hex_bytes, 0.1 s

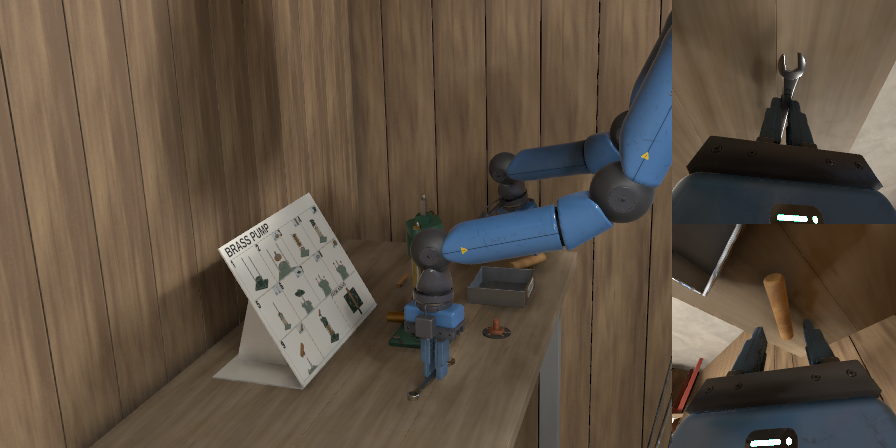R 434 650 1979, 29 94 19, -56 0 83, 52. L 137 669 1368, 0 100 0, 86 0 -51, 13. Base. Camera 1497, -2 27 96, 100 6 0

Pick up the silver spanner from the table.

8008008008008008007368F680877D7F58019F9FFF800800800
